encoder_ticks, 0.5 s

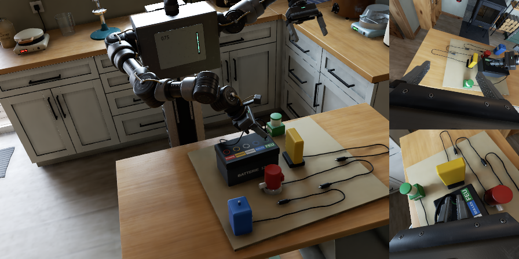R joints 81 -6 -62 51 -71 -9 60, 635 149 163, 14 61 -78, 98 -21 1, 13. L joints 20 109 20 139 -70 3 -33, 425 446 389, 77 -2 -64, -2 -100 1, 110. Torso joints 736. Base. Camera 1554 -281 939, -79 16 -59, 28 95 -12
2975,1976,1344,2627,1241,1951,2731,13,2275,3290,2280,3630,1257,2083,1678,110,736,0,0,2048

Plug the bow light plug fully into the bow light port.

2960,1966,1328,2597,1256,1954,2707,0,2269,3290,2280,3626,1260,2081,1674,110,735,0,0,2048
